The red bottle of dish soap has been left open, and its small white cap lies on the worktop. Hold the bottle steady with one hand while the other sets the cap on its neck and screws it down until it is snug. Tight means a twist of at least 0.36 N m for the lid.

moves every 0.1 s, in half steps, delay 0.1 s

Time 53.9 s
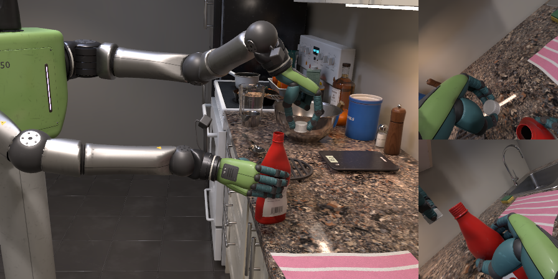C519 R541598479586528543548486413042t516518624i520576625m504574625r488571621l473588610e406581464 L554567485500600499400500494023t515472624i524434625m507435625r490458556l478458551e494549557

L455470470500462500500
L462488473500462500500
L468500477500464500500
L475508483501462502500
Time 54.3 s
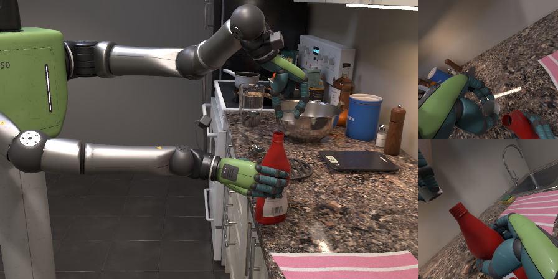C519 R541598479586528543548486413042t515518624i520576625m504574625r488571621l473588610e406581464 L544560479500600499406500466023t515472624i524434625m507435625r490458556l478458551e490544545

L482512489501462502500e483478462
L490508493500464500500e485460472
L500500500500464500500e483454473
L503498501500468500500e480460472
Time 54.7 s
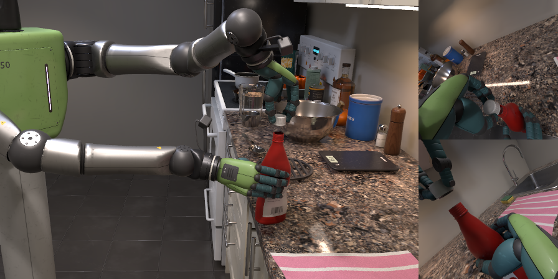C519 R541598479586528543548486413042t515518624i520576625m504574625r488571621l473588610e406581464 L540562476500600500419500441023t515472624i524434625m507435625r490458556l478458551e487539536

L500498500500476500500e483472477
Rt498533490i500481496m501489497 L500500500500488500500e490486487
hold
hold
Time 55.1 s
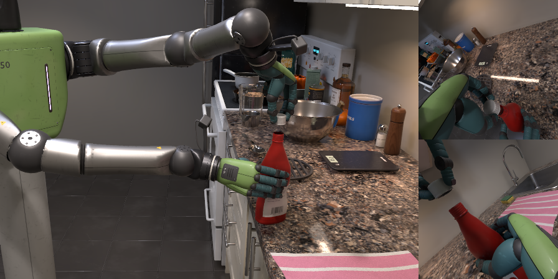C519 R541598479586528543548486413042t515518624i521576625m504574625r488571621l473588610e406581464 L540562476500600500431500427023t515472624i524434625m507435625r490458556l478458551e483533531

L500500500500500500500
L500502500
R501504502 L500512500
L500524500
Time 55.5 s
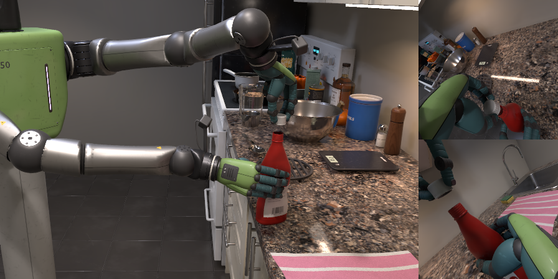C519 R541598479586528543548487413042t515518624i521576625m504574625r488572621l473588610e406581464 L540562476500600500431500427023t515472624i524434625m507435625r490458556l478458551e483533531

L502528499
L502524499
L500522500
L500522500
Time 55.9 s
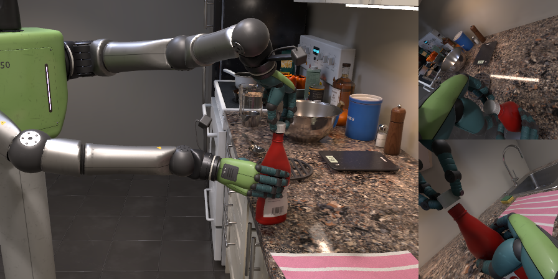C519 R541598479586528543548486413042t515518624i521576625m505574625r488572621l473588610e406581464 L540567476500600500431500427023t515472624i524434625m507435625r490458556l478458551e484536532

L501522502
Rt500533490r500496499 L503528501
Lt503477493i499511497m499509498
L503526501501502502500t503475492i499511497m499510497
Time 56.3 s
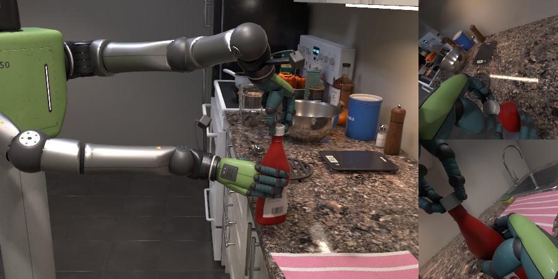C519 R541598479586528543548486413042t514518624i521576625m505575625r488572621l473588610e406581464 L540569476501600500431500427023t515473624i523436625m506436624r490458556l478458551e485537533

L503526501501514502500t503473490i498512496m499511496
L503524501502532504500t502473491
L504524500502552504500t502473491m500509497
L505524502502568504500t502470489i498513496m500510497e531512578
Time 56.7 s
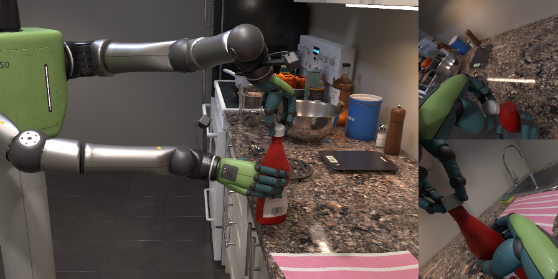C519 R541598478586528543548486413042t515518624i521576625m505575625r488572621l473588610e406582464 L540569476501600500423501436022t516474624i523436624m505437623r490458556l478458551e487538537

L503520503499580503500m501509499
L503510501499588503500t503473490i498512496m501511496
L503504501500590500500t503477492i499512496
L504504500500590500500t502480494i499511497m500511495
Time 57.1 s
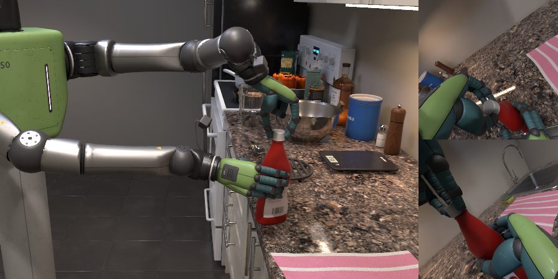C519 R541598478586528543548486413042t515518624i521576625m504575625r488572621l473588610e406581464 L540572476500600500401500487022t515472624i523435625m506435625r490458556l478458551e493541554

L503504501500590500500t502481495m499510496e510512570
L502506499498588501500t502482495i498510498m499509496e506510557
L504506498498590501500t502482495i498509497
L504506500500590500500t502483496i498509498m500508497
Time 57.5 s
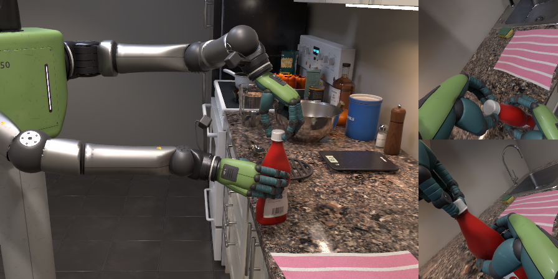C519 R541598478586528543548487413042t515518624i521576625m504575625r488572621l473588610e406581464 L540572476500600500414500551022t516473624i524435625m506436625r490458556l478458551e495543568

L503506501500590500500t501482495
L502506499500590500500t501480494i499510497m500509496
L504506498500590500500
L502506499500590500500t500481495
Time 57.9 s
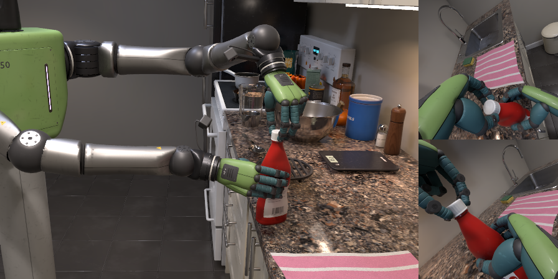C519 R541598478586528543548487413042t515518624i521576625m504575625r488572621l473588610e406581464 L540572476500600501463500593022t517473624i524435625m506436625r490458556l478458551e495547570

L502506499499588503500
L501506497501584502500t500480494
L499506498500568500500
L500506500500550500500
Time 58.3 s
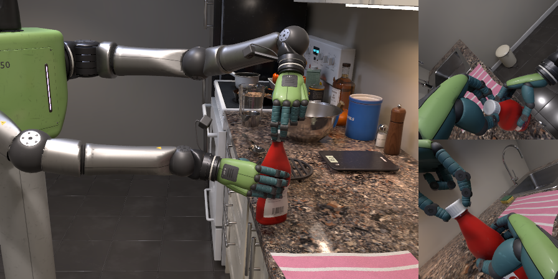C519 R541598478586528543548487413042t515518624i521576625m504575625r488572621l473588610e406581464 L540572476500600500526500597022t517473624i524435625m506437624r490458556l478458551e493545555

L500506500500536500500
L497504499500522500500
hold
R502502504500500500500
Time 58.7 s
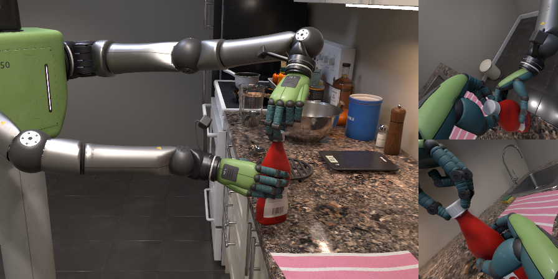C519 R541598478586528543548487413042t515518624i521576625m504575625r488572621l473588610e406581464 L540572475500600500552500586022t517473624i524435625m506436624r490458556l478458551e488538539

Rt501533490m500488496
Lt501485496i498508498m500507497
L500502500t500496499i500502499m500502499
L502500499t500501500i500499500m500499500
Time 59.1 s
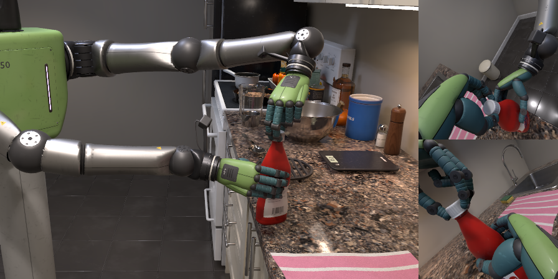C519 R541598479586528543548487413042t515518624i521576625m504575625r488572621l473588610e406582464 L540572476500600500552500585022t516473624i524435625m506436624r490458556l478458551e488538539

L502500499500496500500t500501500i500498500m500499500
L501500497500488500500t500501500i500498500m500498500
L503502501500476500500t500501500i500497500m500497500
L502502499500460500500t500506500i500494500m500493500r500501502l500501501e528532582
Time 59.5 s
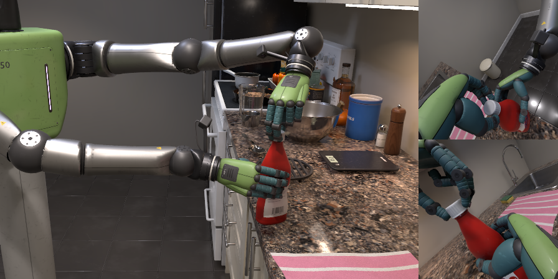C519 R541598479586528543548487413042t515518624i521576625m504575625r488572621l473588610e406582464 L540572476500600500549500587027t516476624i524433625m506435625r490458556l478458551e489539542

L501500502500442500500t499510499i500491500m500490500r500501504l501502503e528530600
L501500502498428501500t499508500l501502506e520526598
L500502500498416501500t499503500r500501506l500501504e514516588
L499500498498410501500l500500502
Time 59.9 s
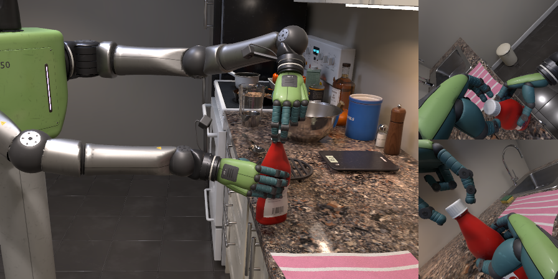C519 R541598479586528543548487413042t515518624i521576625m504575625r488572621l473588610e406582464 L541572476500600501510499600044t516484624i524425625m506425625r490459559l478460554e494546561

L497500499497408499500r500501505l500500502
L498498501497410499500i499500500r500500502
L500498500500406500500r500500502
L499498498500406500500l501500501
